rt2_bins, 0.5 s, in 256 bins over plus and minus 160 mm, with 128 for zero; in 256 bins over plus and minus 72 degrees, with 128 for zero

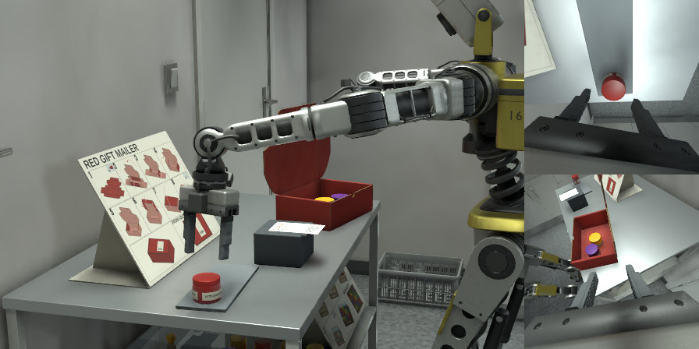R 509 -262 1018, 6 74 -67, 100 -7 0, 50. L 395 668 925, 1 13 -99, -100 7 0, 73. Base. Camera -384 1809 1355, 49 -85 -20, -87 -49 -2

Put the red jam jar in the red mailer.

0 128 128 128 128 128 128 138 126 136 120 128 128 128 87 128 128 128
